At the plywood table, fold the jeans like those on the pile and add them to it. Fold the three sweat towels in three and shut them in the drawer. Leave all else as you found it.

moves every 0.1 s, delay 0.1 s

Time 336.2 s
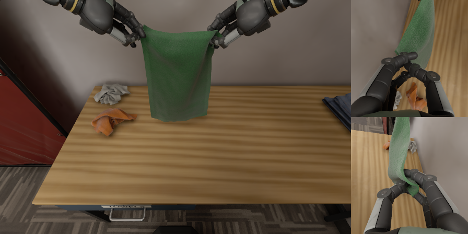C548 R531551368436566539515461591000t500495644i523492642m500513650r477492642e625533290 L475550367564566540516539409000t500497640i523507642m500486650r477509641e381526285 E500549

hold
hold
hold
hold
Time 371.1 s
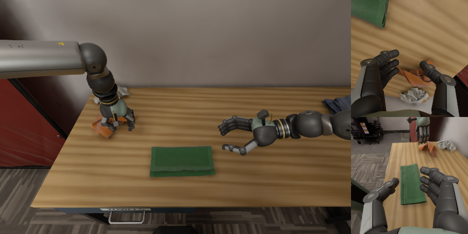C548 R546613324409541508505492600046t500467645i523531647m500532646r477531647e648558253 L446631350500600503405501469046t500532645i523469647m500469646r477469646e395533304 E500549

B547497501
B549497501
B545496502
B540497501
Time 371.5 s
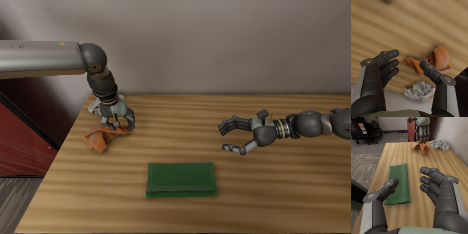C548 R546614323409541507505493600046t500467645i523531647m500532646r477531647e647558250 L446632349499600502405500469046t500532645i523469647m500469646r477469646e395533301 E500549

B531498501
B520499500
B508499500
hold
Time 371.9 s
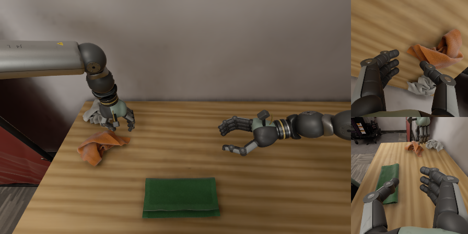C549 R546614322409541507505493600046t500467645i523531647m500532646r477531647e647558248 L446632348499600502405500469046t500532645i523469647m500469646r477469646e394533300 E500549

hold
hold
hold
hold
